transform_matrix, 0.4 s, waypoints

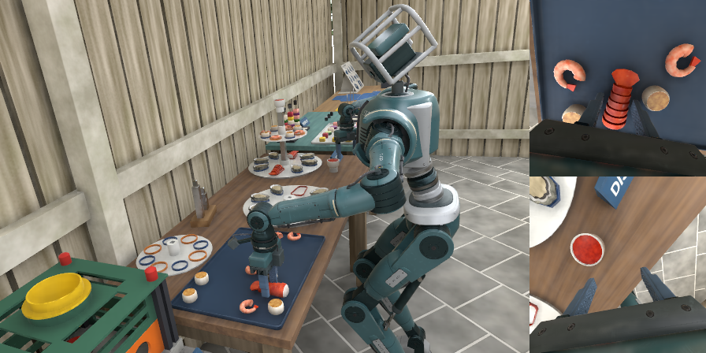R 276 -378 869, 1 2 -100, -70 -71 -2, 78. L 308 565 804, 0 0 -100, -2 -100 0, 48. Base. Camera -68 1366 1446, 38 -86 -35, -92 -37 -10
right matrix: 0.714 -0.700 0.009 0.276 -0.700 -0.714 0.016 -0.378 -0.005 -0.017 -1.000 0.869; gripper: 0.078
left matrix: 1.000 -0.016 0.004 0.308 -0.016 -1.000 -0.003 0.565 0.004 0.003 -1.000 0.804; gripper: 0.048
base: 0.000 0.000 0.000

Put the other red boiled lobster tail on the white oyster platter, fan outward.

right matrix: 0.714 -0.700 0.009 0.275 -0.700 -0.714 0.016 -0.377 -0.005 -0.017 -1.000 0.869
left matrix: 1.000 -0.015 0.004 0.308 -0.015 -1.000 -0.003 0.564 0.004 0.003 -1.000 0.804; gripper: 0.036
